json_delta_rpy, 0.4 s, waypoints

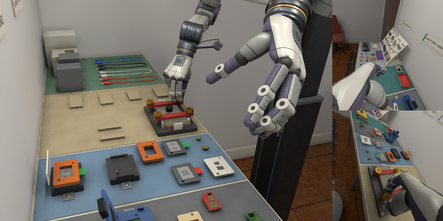R 289 -91 57, -1 0 -100, 75 66 0, 16, tips 13 31 124, 23 61 125, 7 62 125, -10 43 56, -22 42 51. L 447 427 306, 70 -12 -70, -3 -99 13, 96, tips 15 12 123, 21 -106 124, 4 -106 125, -13 -107 122, -28 -104 102. Base. Camera 674 750 480, -33 -83 -46, -93 36 3

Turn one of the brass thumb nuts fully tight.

{"right": {"position": {"x": 0.2, "y": 1.2, "z": 0.1}, "rotation": {"roll": 0.0, "pitch": 0.0, "yaw": -7.1}, "grip": 0.00, "thumb": {"thumb_x": 10.4, "thumb_y": 32.6, "thumb_z": -14.4}, "index": {"index_x": -2.0, "index_y": -14.4, "index_z": -5.6}, "middle": {"middle_x": -1.5, "middle_y": -14.8, "middle_z": -6.9}, "ring": {"ring_x": -0.2, "ring_y": -0.5, "ring_z": 0.2}, "little": {"little_x": 1.1, "little_y": -1.8, "little_z": 0.7}}, "left": {"position": {"x": 0.6, "y": 0.6, "z": 0.0}, "rotation": {"roll": -0.4, "pitch": -0.2, "yaw": -0.4}}}
